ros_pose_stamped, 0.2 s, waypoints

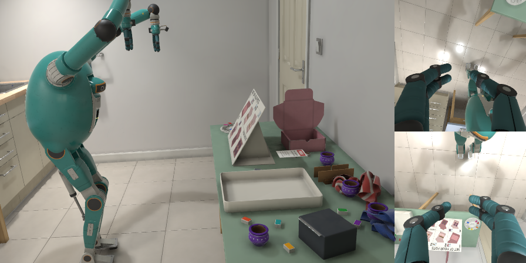R 354 -113 528, 0 0 -100, 0 100 0, 33, tips 0 -26 144, 12 24 145, -12 24 145. L 500 324 473, 0 0 -100, 9 -100 0, 34, tips 0 27 144, 12 -24 146, -12 -24 146. Base. Camera 486 -2035 660, 9 95 -30, 99 -12 -7
right_pose: {position: {x: 0.3543, y: -0.1128, z: 0.5282}, orientation: {x: -0.001, y: -1.000, z: 0.001, w: 0.000}}
right_gripper: {position: 0.0326}
right_thumb: {thumb_x: 0.0000, thumb_y: -0.0259, thumb_z: 0.1438}
right_index: {index_x: 0.0115, index_y: 0.0238, index_z: 0.1452}
right_middle: {middle_x: -0.0115, middle_y: 0.0238, middle_z: 0.1452}
left_pose: {position: {x: 0.4995, y: 0.3236, z: 0.4730}, orientation: {x: 0.999, y: 0.045, z: 0.002, w: 0.001}}
left_gripper: {position: 0.0338}
left_thumb: {thumb_x: 0.0000, thumb_y: 0.0268, thumb_z: 0.1443}
left_index: {index_x: 0.0115, index_y: -0.0242, index_z: 0.1456}
left_middle: {middle_x: -0.0115, middle_y: -0.0242, middle_z: 0.1456}
base: {forward: 0.0000, left: 0.0000, turn_left: 0.000}

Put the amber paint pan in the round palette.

right_pose: {position: {x: 0.3544, y: -0.1131, z: 0.5282}, orientation: {x: -0.001, y: -1.000, z: 0.001, w: 0.000}}
right_gripper: {position: 0.0407}
right_thumb: {thumb_x: 0.0000, thumb_y: -0.0296, thumb_z: 0.1452}
right_index: {index_x: 0.0115, index_y: 0.0286, index_z: 0.1467}
right_middle: {middle_x: -0.0115, middle_y: 0.0286, middle_z: 0.1467}
left_pose: {position: {x: 0.4997, y: 0.3232, z: 0.4734}, orientation: {x: 0.999, y: 0.045, z: 0.002, w: 0.001}}
left_gripper: {position: 0.0408}
left_thumb: {thumb_x: 0.0000, thumb_y: 0.0293, thumb_z: 0.1458}
left_index: {index_x: 0.0115, index_y: -0.0286, index_z: 0.1467}
left_middle: {middle_x: -0.0115, middle_y: -0.0286, middle_z: 0.1467}
base: {forward: 0.0047, left: -0.0085, turn_left: -0.001}
